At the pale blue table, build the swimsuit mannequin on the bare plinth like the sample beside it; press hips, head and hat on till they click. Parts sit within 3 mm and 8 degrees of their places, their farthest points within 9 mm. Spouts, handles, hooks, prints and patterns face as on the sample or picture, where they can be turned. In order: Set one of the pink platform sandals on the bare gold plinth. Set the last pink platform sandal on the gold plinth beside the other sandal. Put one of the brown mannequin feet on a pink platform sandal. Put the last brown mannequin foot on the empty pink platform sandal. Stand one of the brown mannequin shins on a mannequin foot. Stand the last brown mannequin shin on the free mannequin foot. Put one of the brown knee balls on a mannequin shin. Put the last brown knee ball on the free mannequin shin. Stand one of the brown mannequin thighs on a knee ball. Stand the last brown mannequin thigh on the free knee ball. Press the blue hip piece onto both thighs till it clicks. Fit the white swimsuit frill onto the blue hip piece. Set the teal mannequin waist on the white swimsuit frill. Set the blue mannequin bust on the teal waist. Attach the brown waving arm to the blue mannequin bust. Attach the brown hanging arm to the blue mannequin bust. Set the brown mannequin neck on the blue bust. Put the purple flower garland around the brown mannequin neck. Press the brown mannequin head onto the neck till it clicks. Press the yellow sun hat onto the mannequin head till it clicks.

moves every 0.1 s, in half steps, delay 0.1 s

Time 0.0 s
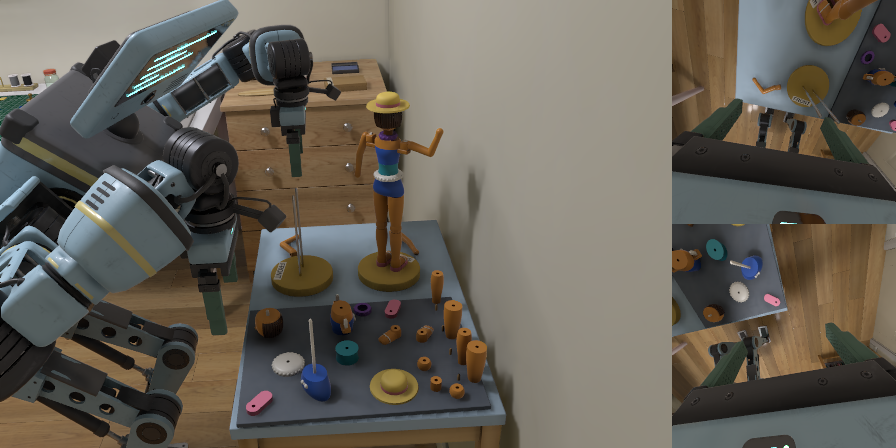C529 R456626420500600500502500400110e401605379 L476626541499600500503500400110e446585610

hold
R500496500 L500494500e504506499
R498484500e498486500 L498484500e510512498
R498470500e498472500 L498470500e512508496
R500458500500500498500e496458501 L498458500500500498500e509496492
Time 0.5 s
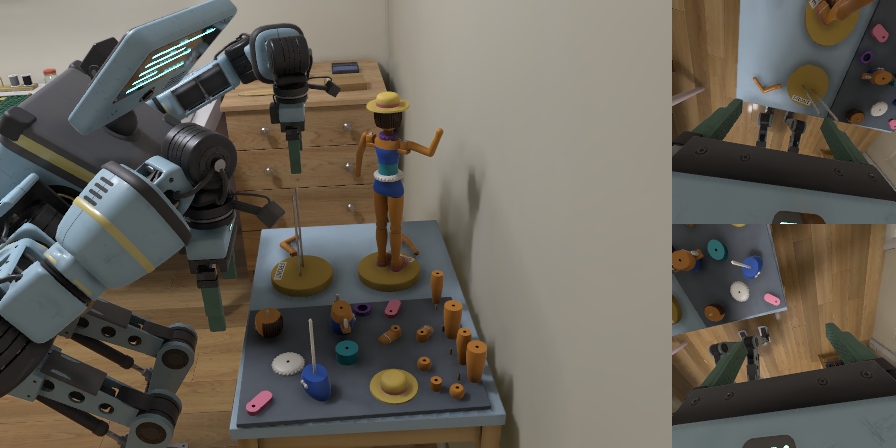C529 R456623420500600500502500400110e401604379 L475624541499600500503500400110e447586610

R500448500e496450503 L500448498e506488489
R500444500e501452504 L500444500e506484487
R500448500e503454504 L500448500e502480488
R500456500e498458502 L502456500e500478490
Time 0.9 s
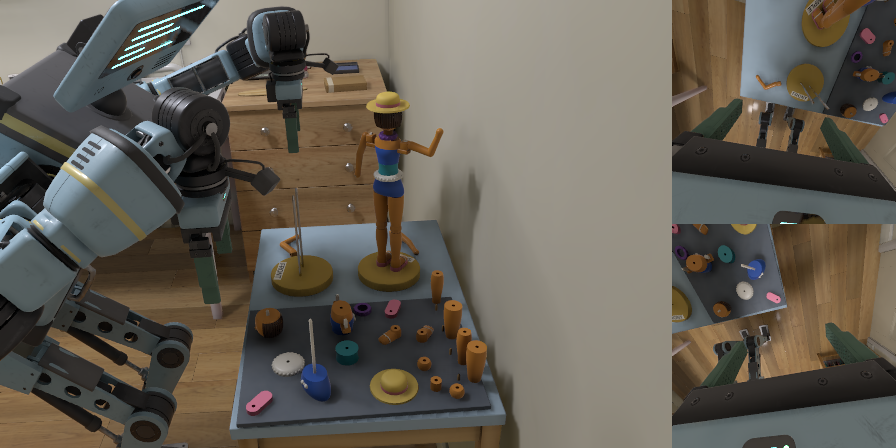C529 R456613420501600500502500400110e401594379 L475613541500600500503500400110e448584608

R500464500e498462502 L500464500e501480492
R500464500e498464502 L500466500e501480492
R500468500e498468502 L500468500e501480494
R500468500e500468502 L500470500e501482494
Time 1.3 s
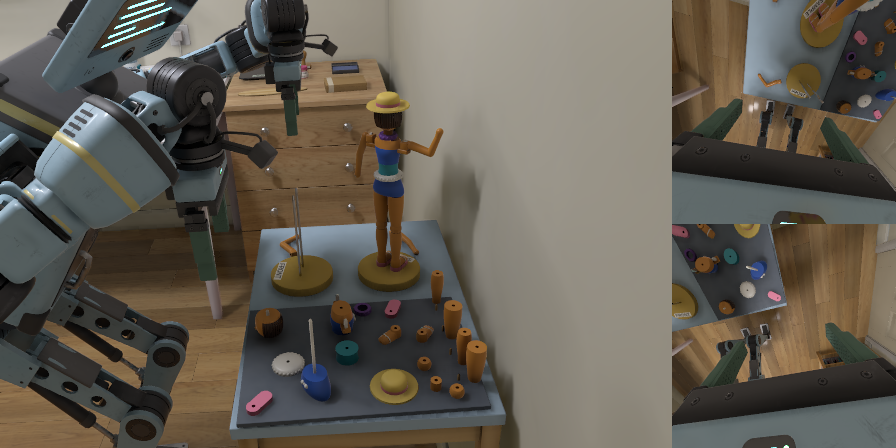C529 R456603420501600500502500400110e401586380 L475604541500600500503500400110e448579606

R502466500e498464502 L502466500e501480494
R502466500e498464502 L502464500e501480492
R500468500e498468500 L500470500e501482492
R500472500e498466500 L500472500e497476496
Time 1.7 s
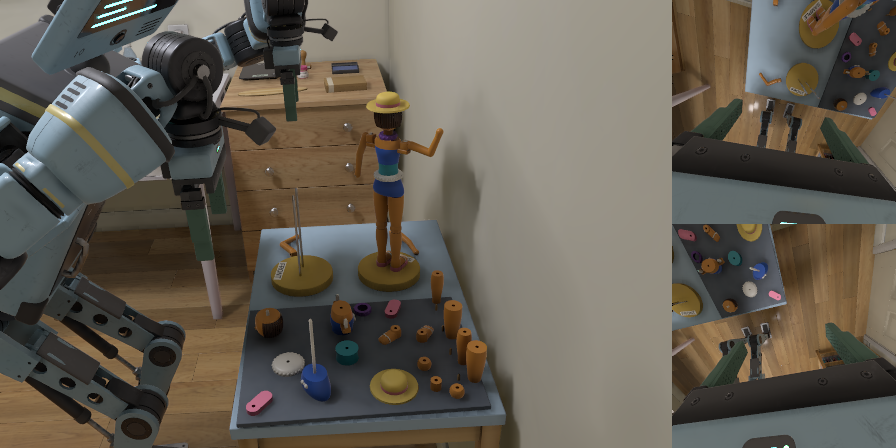C529 R456596420501600500502500400110e400578380 L476596541500600500504500400110e448575605

R500480500500500502500e496468501 L500480500500500502500e496474501
hold
L502502500
R502500500
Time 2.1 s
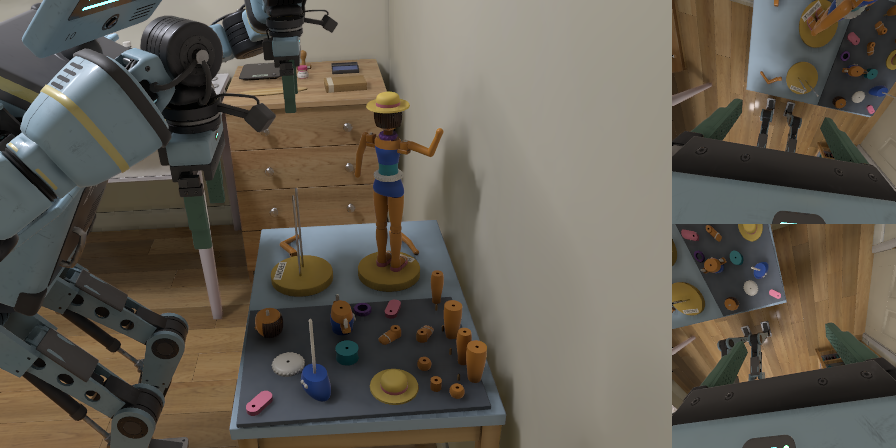C529 R456593420500600500502500400110e400572380 L475593541499600500504500400110e448571604

hold
hold
B501500499
B509502492
B521504481
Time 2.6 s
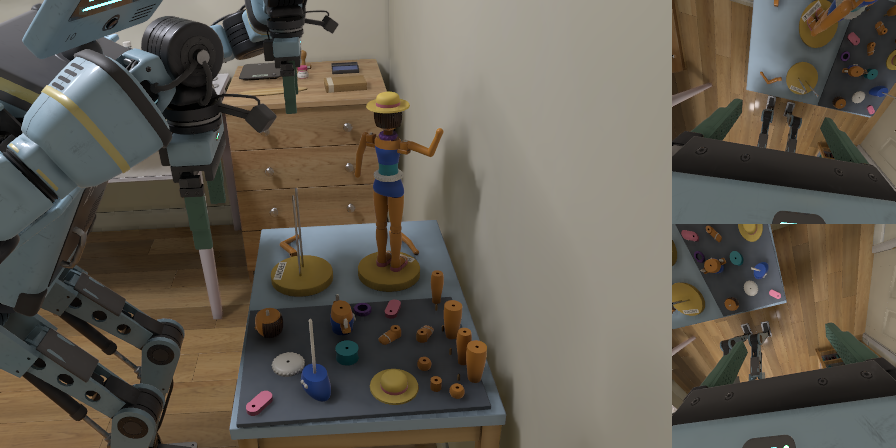C529 R456593419500600500502500400110e400572380 L476593541499600500503500400110e448571604

B529505473
B526505476
B514503488
hold
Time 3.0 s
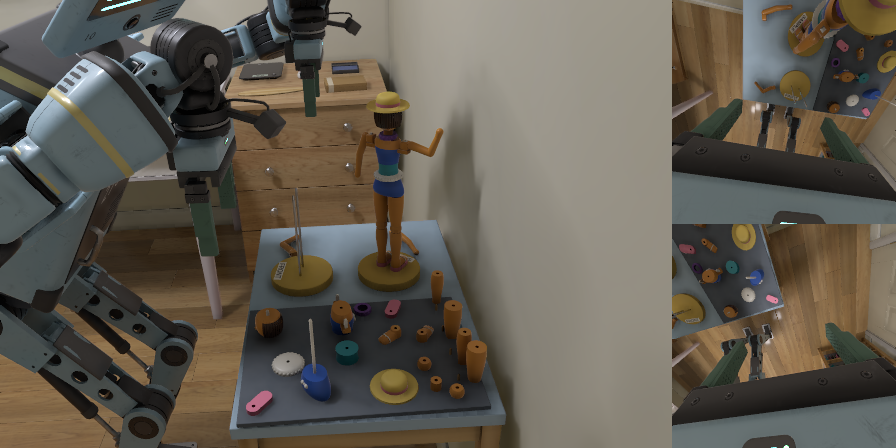C529 R461593415500600500496500400110e401572380 L488594535499600500497500400110e464571600

hold
hold
hold
hold
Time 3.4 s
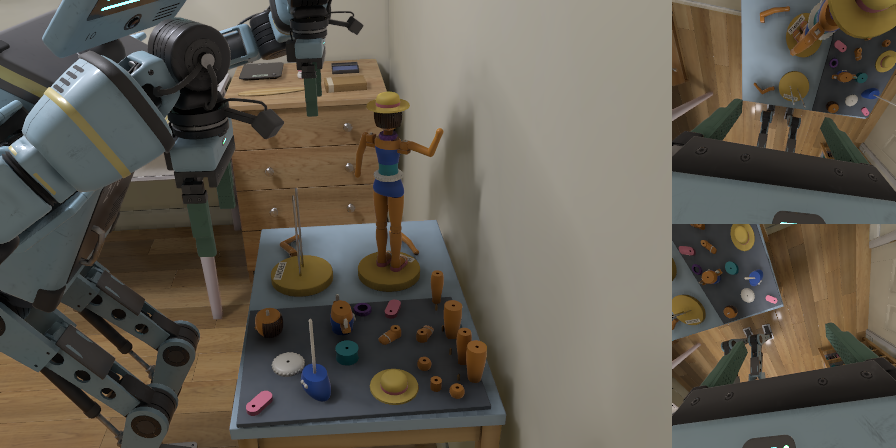C529 R460593415500600500495500400110e401572380 L487593535499600500496500400110e464571600

hold
hold
R502502502
R513506508500504500500
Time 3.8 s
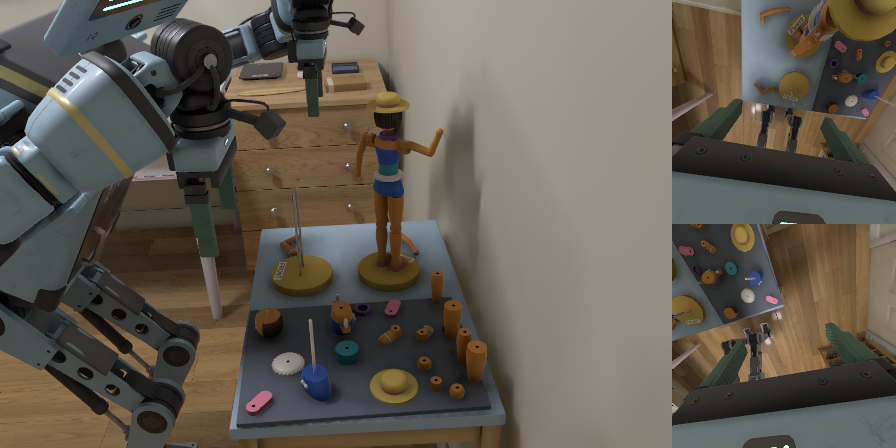C529 R460593415500600500495500400110e401572380 L487593535499600500497500400110e464571600

R531512517502508502500
R551522528505514503500
R569536540505522505500e552480524
R583548550505526505500e564476532
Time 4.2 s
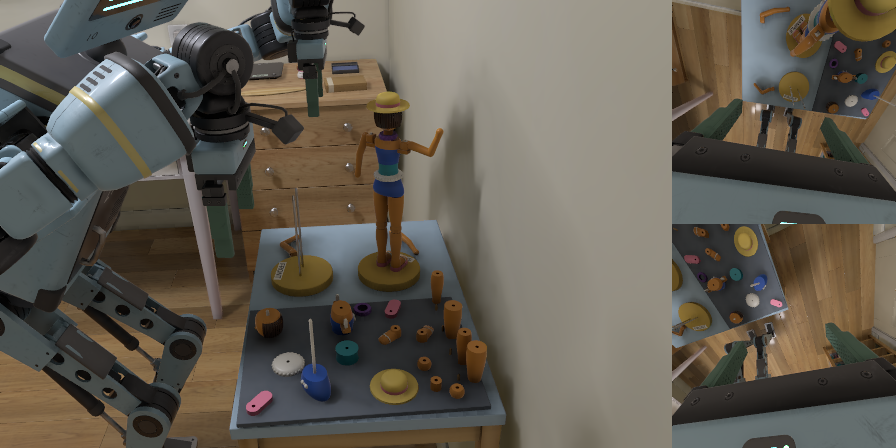C529 R466595418499600502489502401110e406571382 L488593535499600500497500400110e464571600

R590558556503530504500e571478539
R594568558500534502500e576484547
R594574556498536500500e575486553
R587578553498534498500e571494553
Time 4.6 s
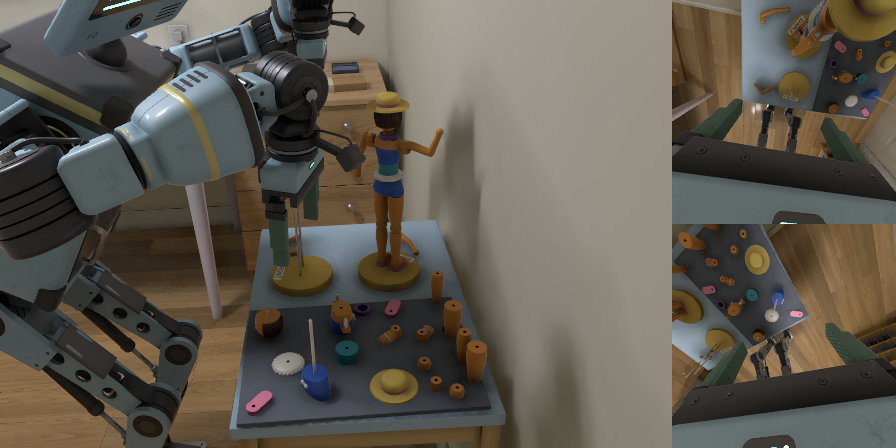C529 R485608430496600504467503405110e422566390 L488593535499600500497500400110e465571600

R579574548495532497500e563498553
R567568540495528495500e555498550
R553554530495522495500e543502542
R540538520497516494500e529502530
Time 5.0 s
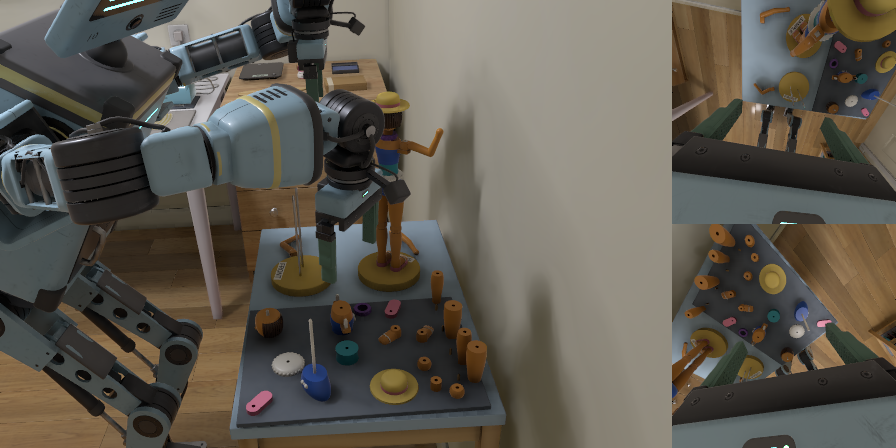C529 R502624440497600502446500416110e436565402 L488593535499600501497500400110e465571600

R522524513497508496500
R509510505
R502502502500502498500
hold
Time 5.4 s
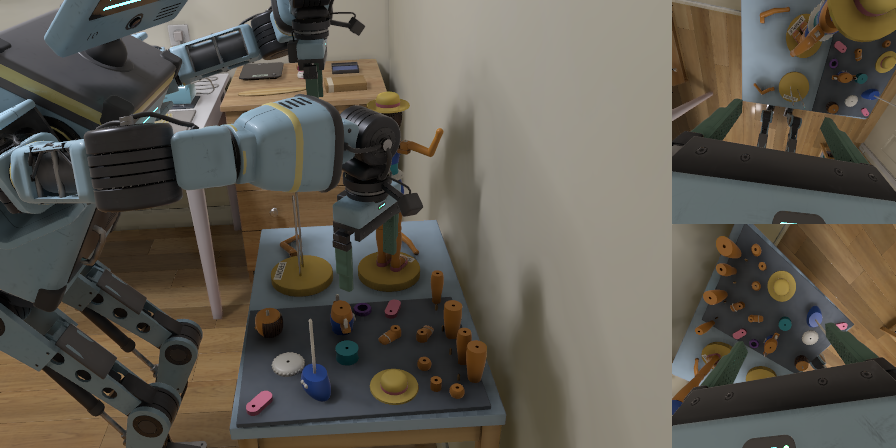C529 R508630443499600500440499420110e441566407 L488593535499600500497500400110e464571600

hold
R487510496500500500460 L499484504496500501500e494484511
R470518491500500500460 L498470511488502502500e490476524
R440514481500500500460 L490484526468508505500e490522562
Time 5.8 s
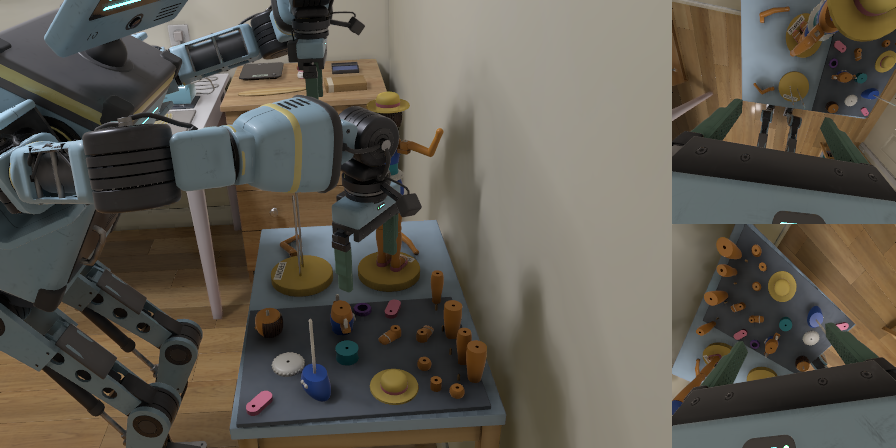C529 R507630443500600500439500420110e440566406 L488592535499600499497499400110e464570600

R417506475500500498468 L487510543449512508500e484568604
R403506473 L485524557438514508500
R398504472 L483522561434514504500
R398508468e420532440 L483526561434514504500
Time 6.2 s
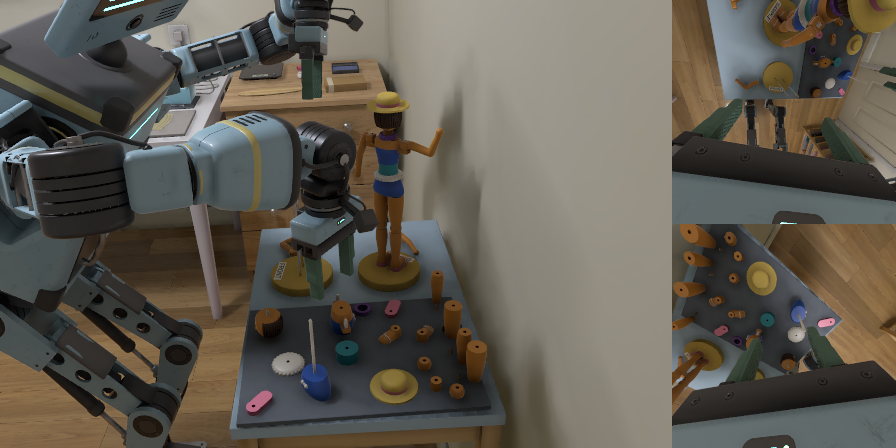C529 R491633438501600500439501420064e428567394 L485592543494594467490466406110e459580620

R402516469 L483526561432512505500
R421542474 L484530563432512503500
R442568479498500500500 L485534569433510501500
R461584484 L487540569437508500500
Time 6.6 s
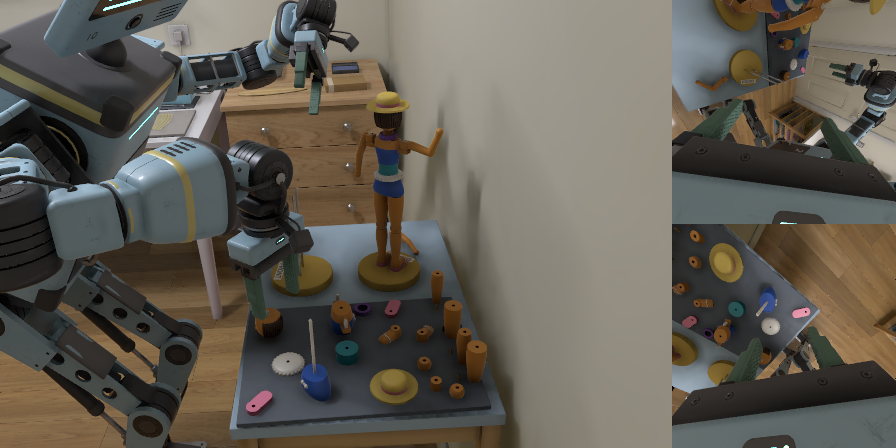C529 R470637432502600500439501420064e411575383 L481598557487566426483425436110e442602643

R472588488 L486544567441506499500
R480588489e493524495 L488552565447504498500e411544539
R484588490e499520496 L490560562453502497500
R489586492e502530500 L490568554463502498500e461522510
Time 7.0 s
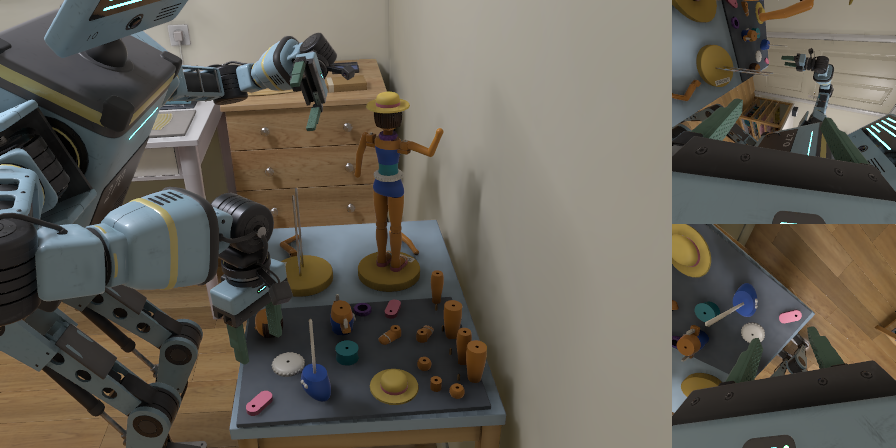C529 R463656429501600499439500420064e407582380 L478607571484528405480405475110e420615655

R491582493 L491572544473502498500e461540498
R493568493 L493562532486500498500e474544490
R495550497 L495550519494500501500e486538488
R498526498 L498526511
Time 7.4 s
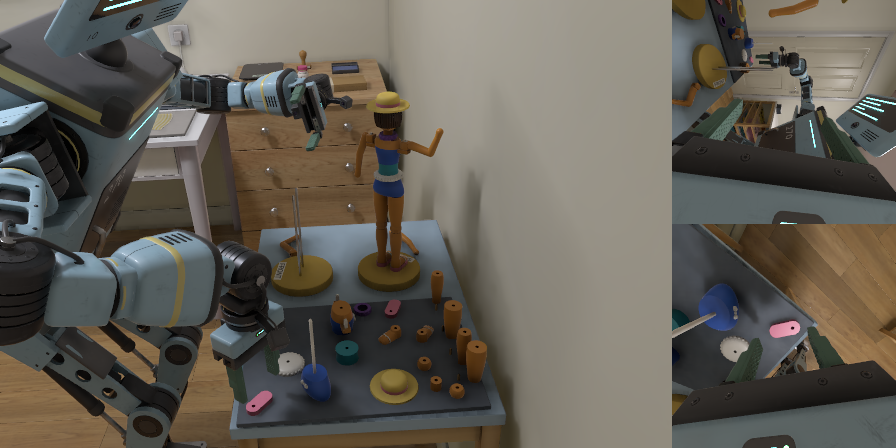C529 R461673427501600499440500420064e408587380 L476622581484507402478402496110e411623656

L498510502
hold
hold
hold
R498514502
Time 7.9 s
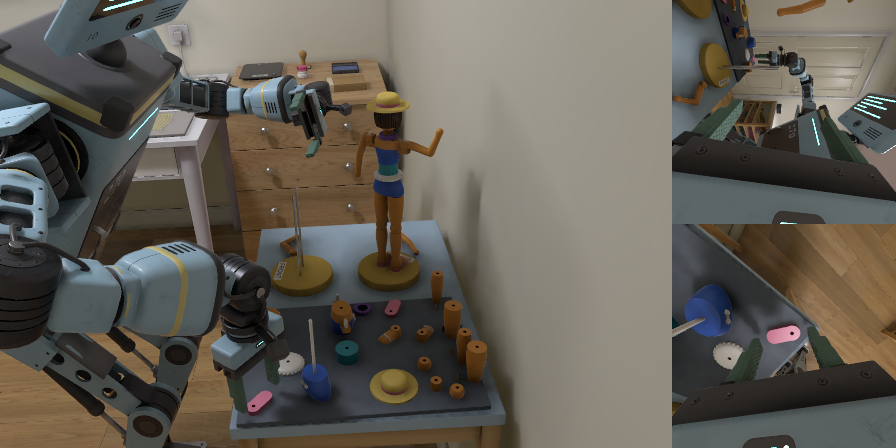C529 R461677427501600499440500420064e409588381 L476625583484507402478402497110e410625655

R498526502
R500526502
R500520502
hold
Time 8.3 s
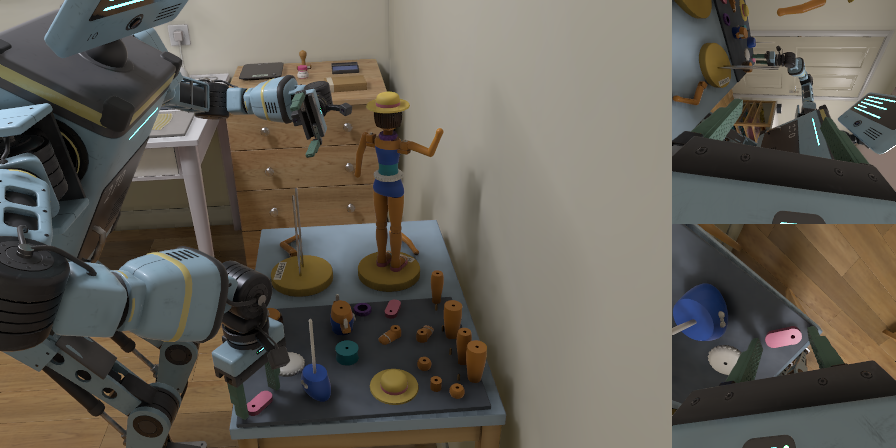C529 R461681428501600499439500420064e411590381 L476625582484507402479402497110e410625655

R500504500
hold
hold
R500500500500500502494
hold
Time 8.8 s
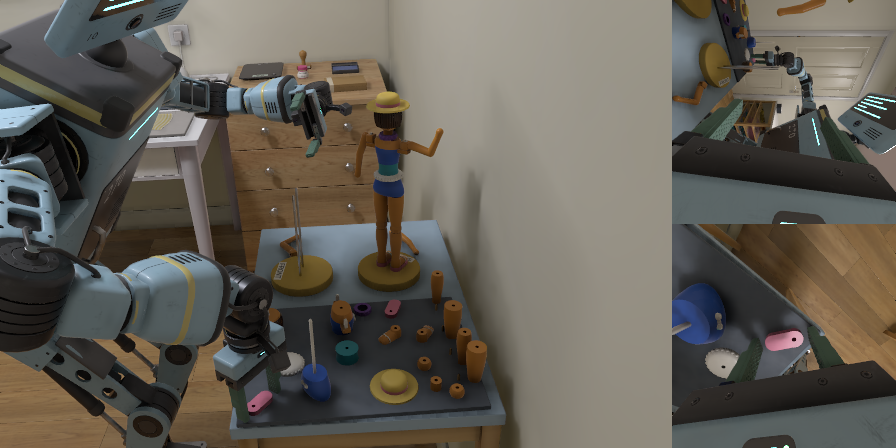C529 R461682428501600499440500420064e411590382 L476625582484507402479402497110e410625655

R500500500500500500494
hold
R500500500502500500494
hold
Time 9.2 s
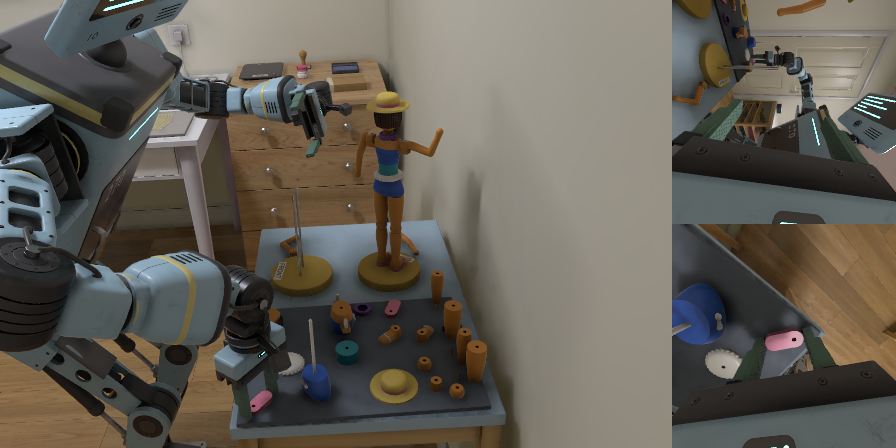C529 R461682428501600499440500420052e411590382 L476625583484507402479402497110e410625655

R500500498500500500494
hold
R500496500500500500494
R500478500
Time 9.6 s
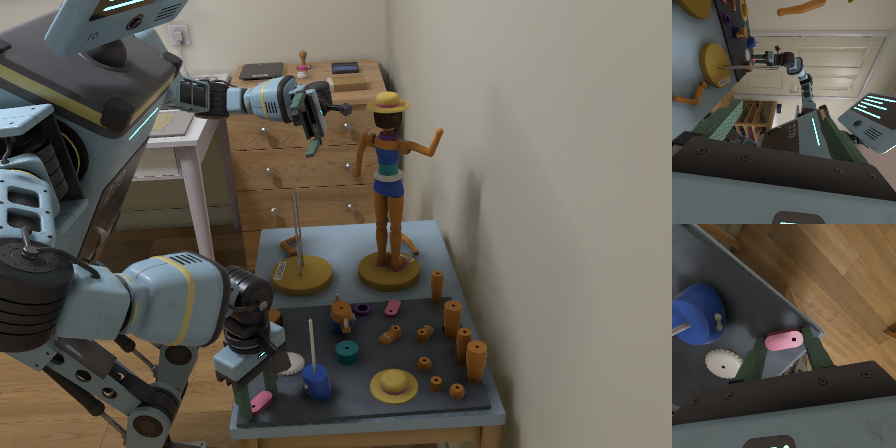C529 R461682428501600500440500420049e411590381 L476625583484507402479402497110e410625655

R500456500500498500500
R506438501500484500500
R514434502500470500500
R522452500500452500500
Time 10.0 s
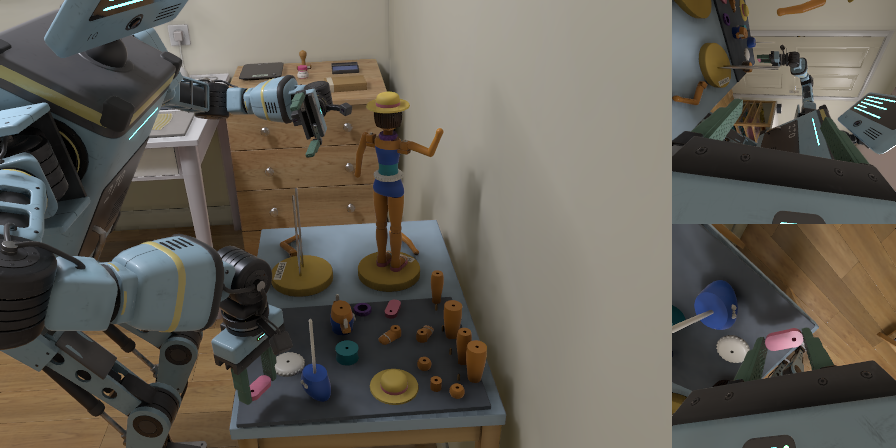C529 R462672428501600500446501416049e408588380 L475625582484507402479402497110e410625655

R528476500500438500500e519482507
R530490499500432500500e522484509
R525494502498432500500
R515502506498432500500 L500500500
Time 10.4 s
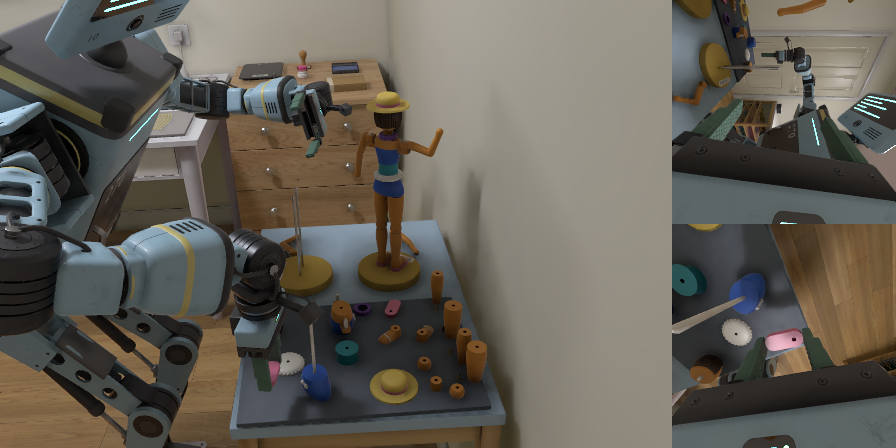C529 R468667428501600501489501401049e411585381 L476625583484507402479402497110e410626655

R506510511500432498500
R489526520500434498500
R472542525500438500500
R473548521500458500500e511508504
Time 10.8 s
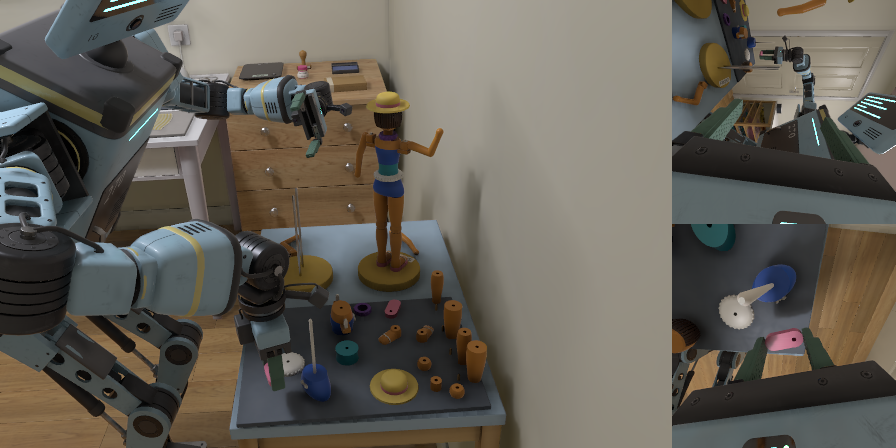C529 R467670431501600500538500407049e413586383 L476625582484507402479402497110e410626655

R483544511500480500500e511506504
R495532505500492500500
R498522502
R500516500
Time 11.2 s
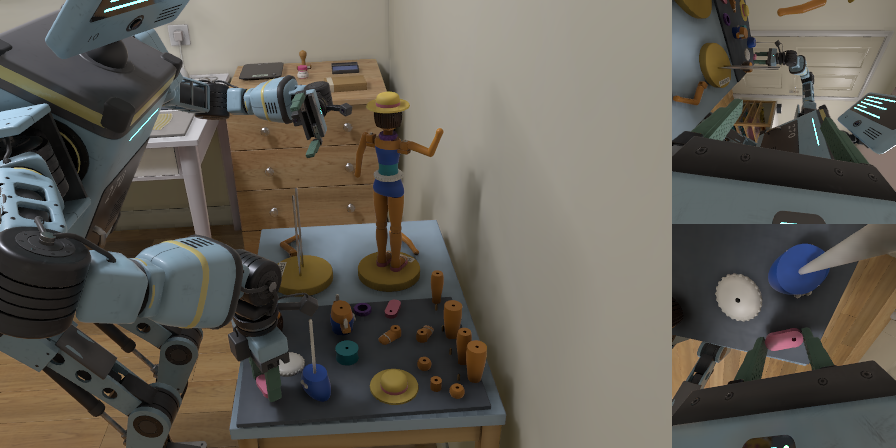C529 R464679433501600501552500414049e416588384 L476625582484507402479402497110e410626655

R500514500e498512498
R500514500e498514498
R500514498e498512498
Re498512500
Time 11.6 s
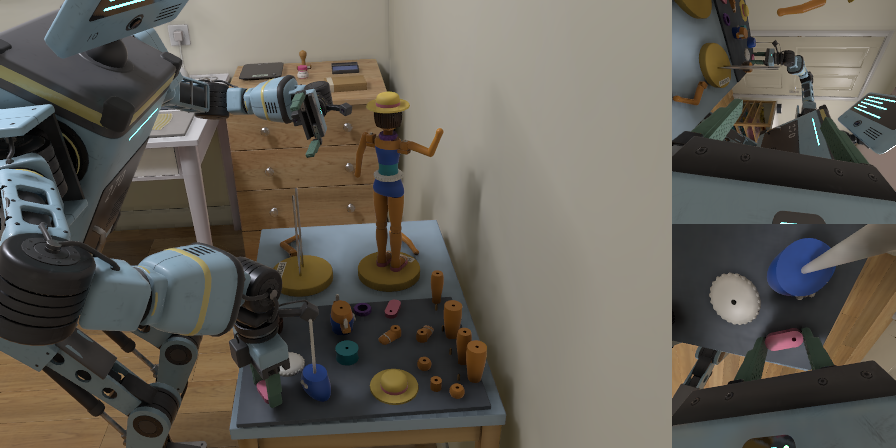C529 R464682433501600501551500414049e416590384 L476625582484507402479402497110e410625655

R500504500
hold
hold
R500504500500500500514
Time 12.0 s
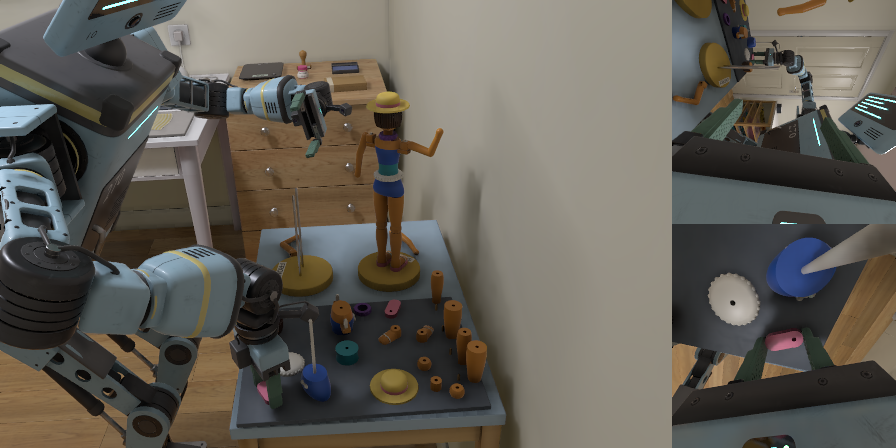C529 R464682433501600501552500414049e416592384 L475625583484507402479402497110e410625655

hold
hold
hold
R500498500
R500482500
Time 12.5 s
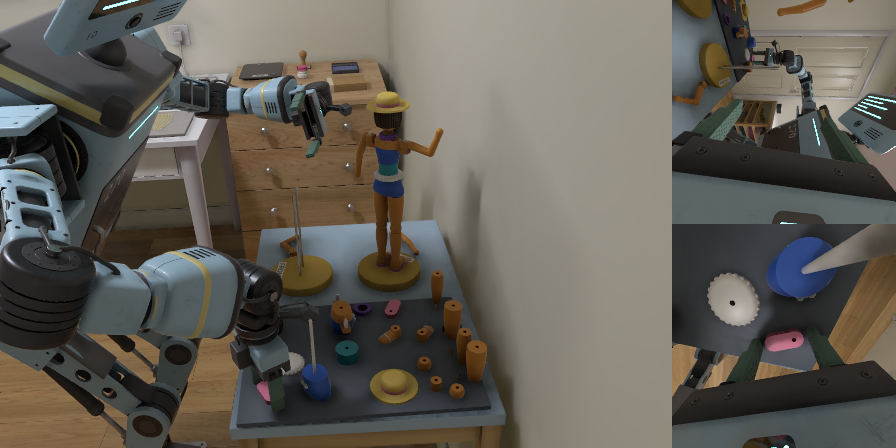C529 R464683433501600501552500414063e416592384 L476625583484507402479402497110e410625655

R500464500500502498500
R502454498495514497500
R501458496491530493500
R503472495486544488500
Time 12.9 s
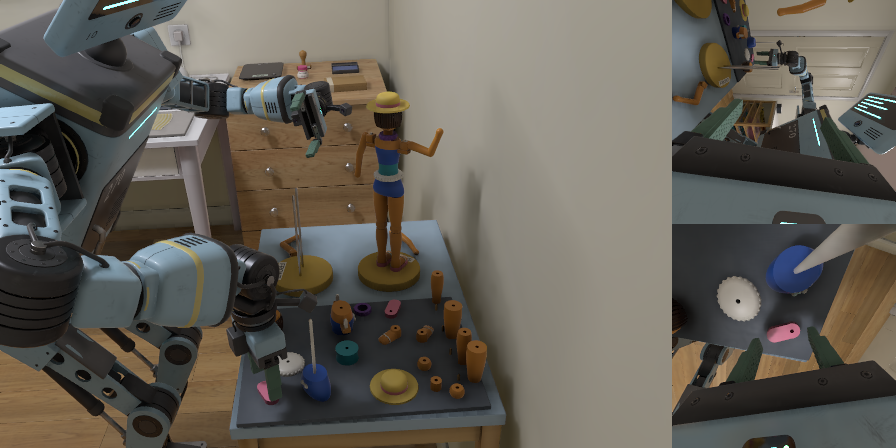C529 R464675433503600498545497411063e414590383 L475625582484507402479402497110e410625655

R503488495483554482500e511494504
R503494495482560479500e517496507
R503494493482562477500
R503496495486560476500
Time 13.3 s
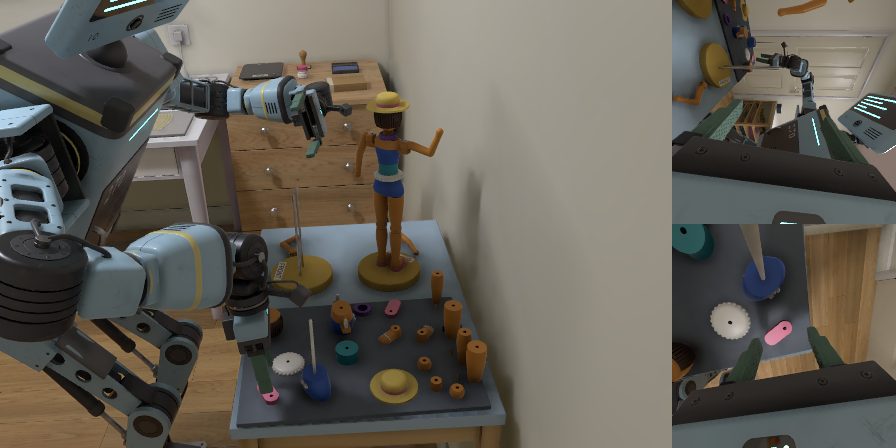C529 R465672432513598483504482402063e415589383 L476625583484507402479402497110e410626655

R503498495487558472500
R503496493489558469500
R503496493491558467500e522510513
R503498495490556465500
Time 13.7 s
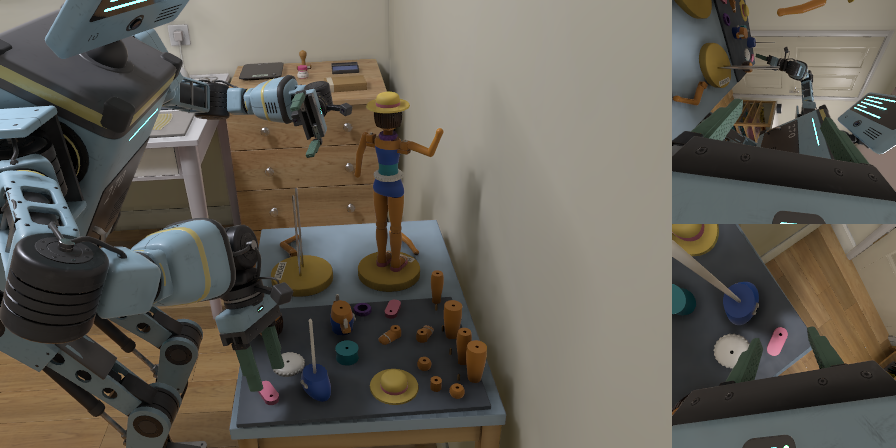C529 R465671430522592466458478412063e420591386 L476625582484507402479402497110e410625655

R503500495492554463500
R503504495494550461500
R501508496496546462500
R502514498497534470500e521520517
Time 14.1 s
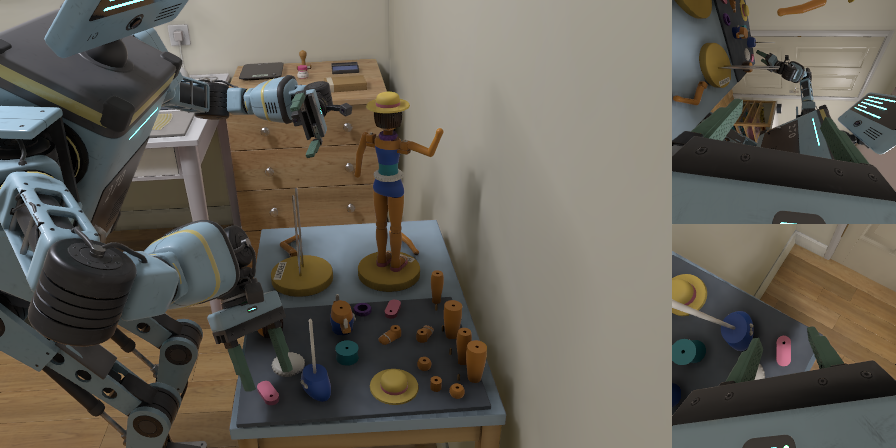C529 R466671429530582451423490436063e425596389 L476625582484507402479402497110e410625655

R502518498499522480500
R500514498498510490500
hold
R500500500500500500500
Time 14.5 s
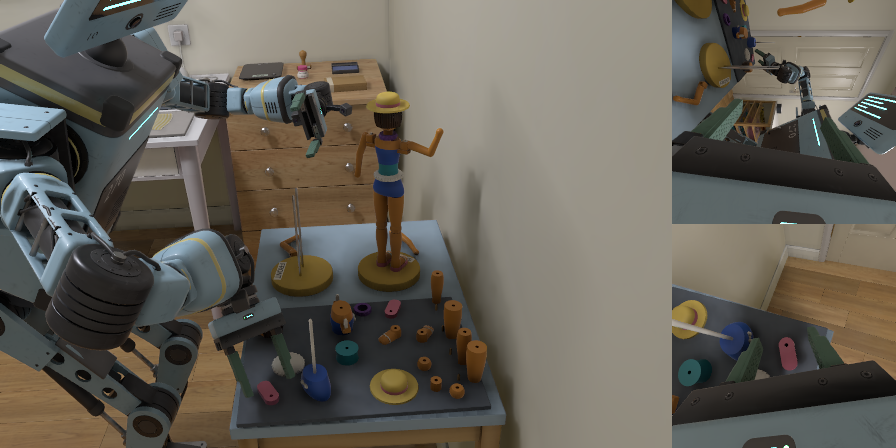C529 R466674429533577446415500448063e428599392 L476625582484507402479402497110e410625655

hold
hold
hold
R500516500500500500494
R500530502498502500500
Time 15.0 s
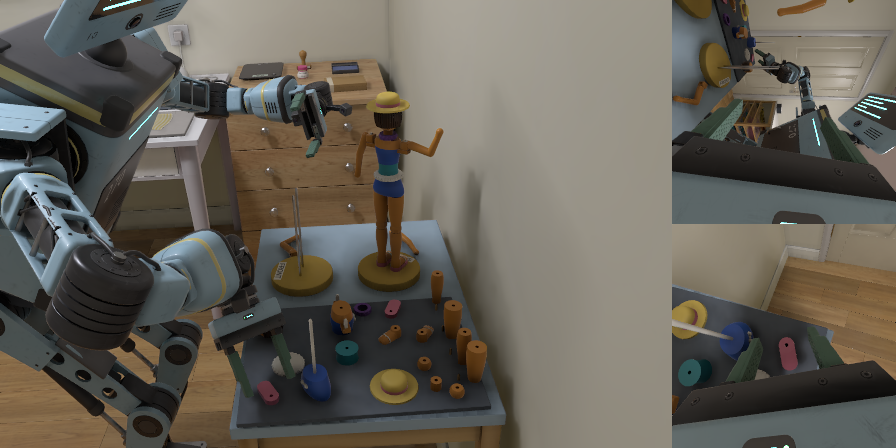C529 R466674429533577446415500448063e428599392 L476625582484507402479402497110e410625655

R500530502498500500494
R500522502500500500500
R500512500500500500494
hold
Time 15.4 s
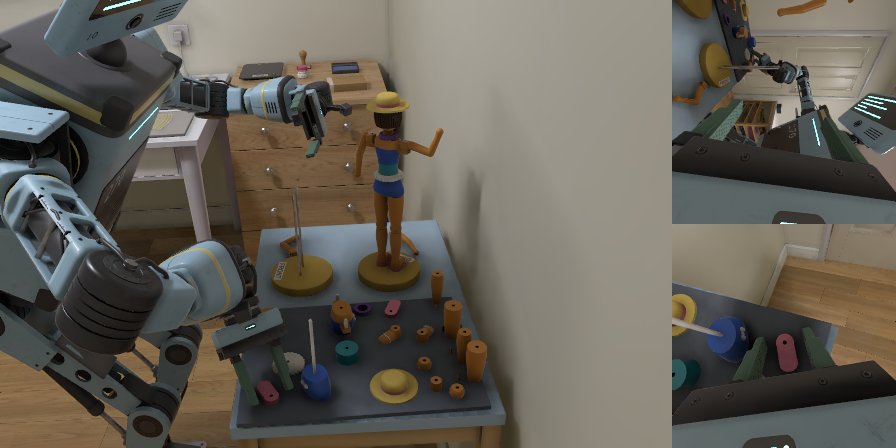C529 R466680429533577445414499448051e429603394 L476625582484507402479402497110e410625655

R500500500500500500494
R500500500
R500500500500500500494
hold
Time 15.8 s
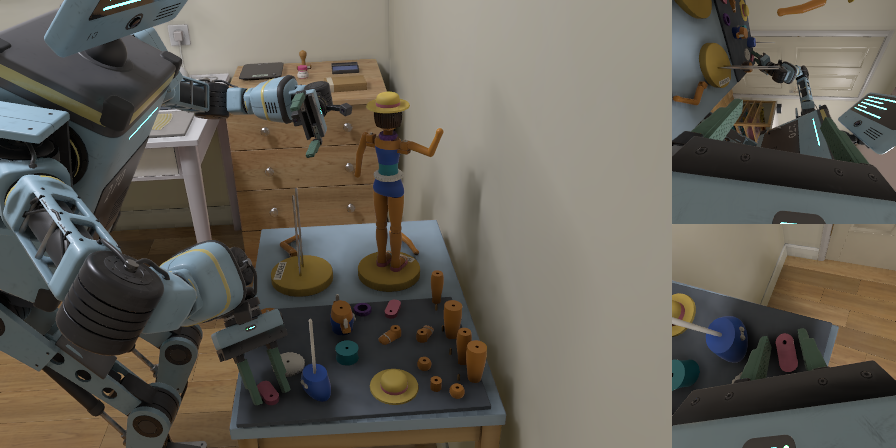C529 R466680429533577445414499449033e430603394 L476625582484507402479402497110e410625655

R500500500500500500494
hold
R500500500500500500494
hold
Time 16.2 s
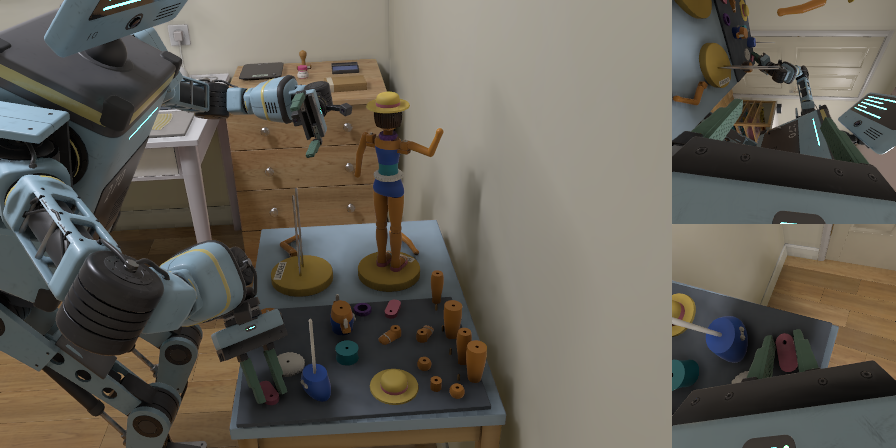C529 R466680429533577445414499449027e430603394 L476625582484507402479402497110e410625655

R500500500500500500494
hold
R500496500500500500494
R500478500
R500456500e496472490
R500432502
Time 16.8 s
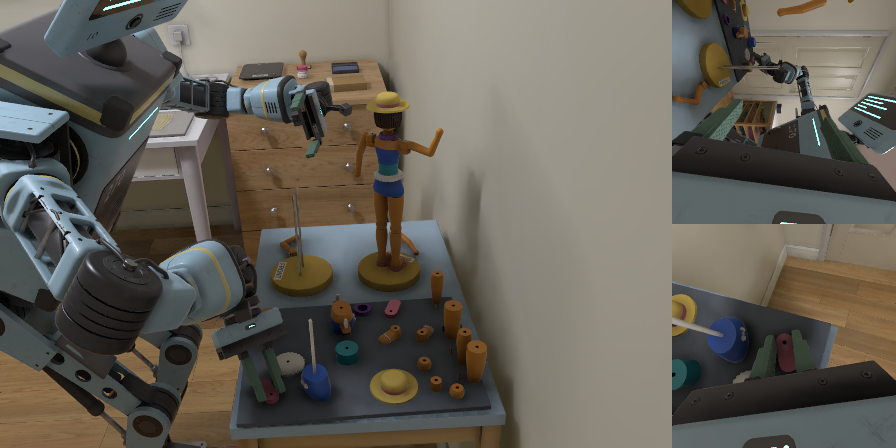C529 R466679429533577445414499448023e429602393 L476625582484507402479402497110e410625655

R501412506500500500500
R503402516500496502500
R505402532502490502500e507454503
R506408550502486502500e523454517
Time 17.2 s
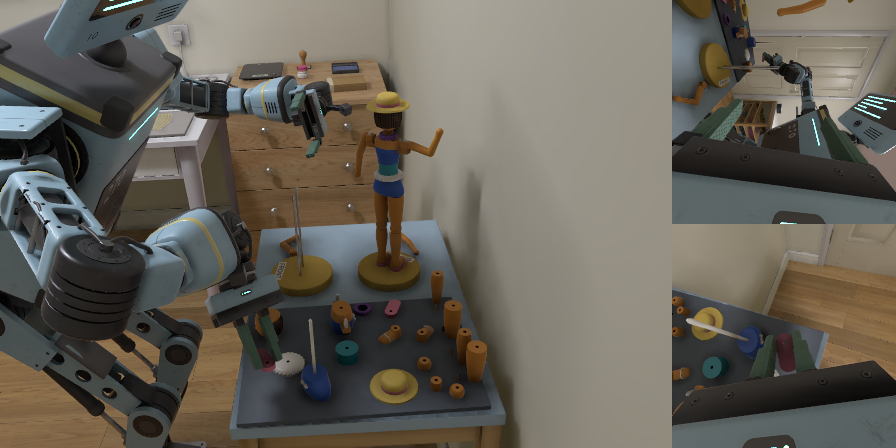C529 R467661431533577446415500447023e427594391 L476625582484507402479402497110e410625655

R507416568503482504500e537454529
R509430584503478504500e555438550
R511444593503474504500e559424564 Le500506500
R512454599502472502500e556430572
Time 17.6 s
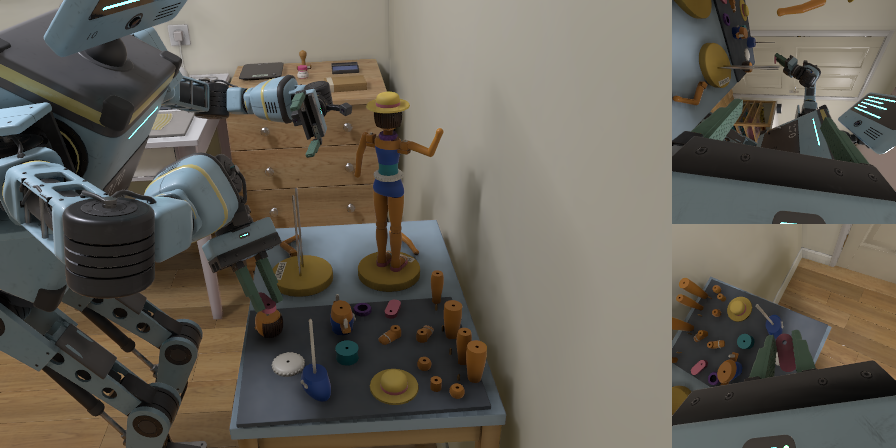C529 R468643445539579452423500436023e435583397 L476625582484507402479402497110e410625655

R513462605502472502500e553434579
R513472607502470502500e549454579
R513476609502470502500e543466580
R511476610502470500500
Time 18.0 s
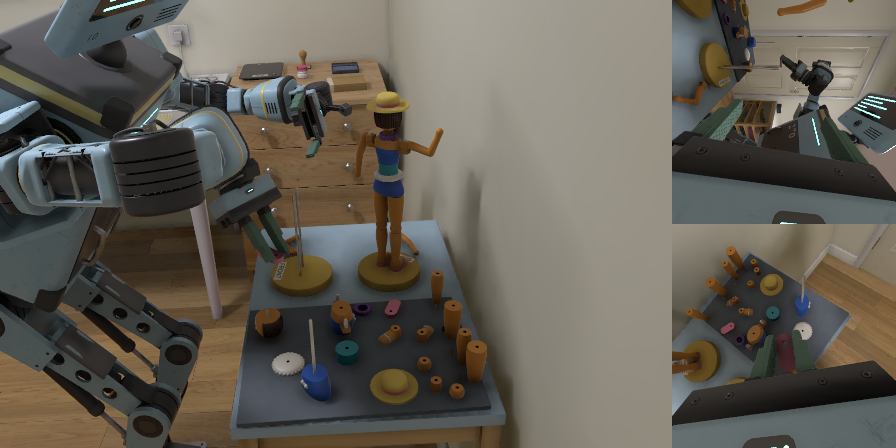C529 R471634468547580463438499421023e447569414 L476625582484507402479402497110e410626655

R511476610502468500500
R511474610502468498500
R511476608502470498500e523484577
R511476608499470496500e517478580
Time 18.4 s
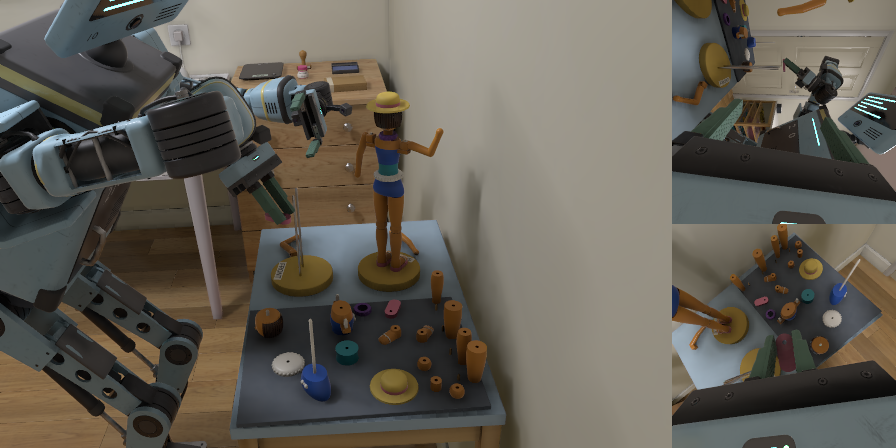C529 R473629491554580475458500409023e454565431 L476625582484507402479402497110e410626655

R513478607499470496500e514486575
R510488604499470496500e512496573
R509500594499474496500e509502569
R506516566499482496500
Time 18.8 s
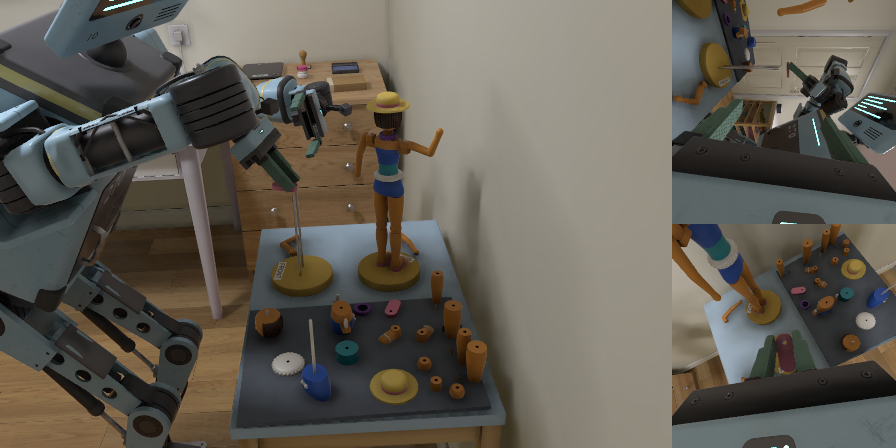C529 R475624515560579487479500402023e457562449 L476625582484507402479402497110e410626655

R504526536500488498500
R502518514
hold
hold
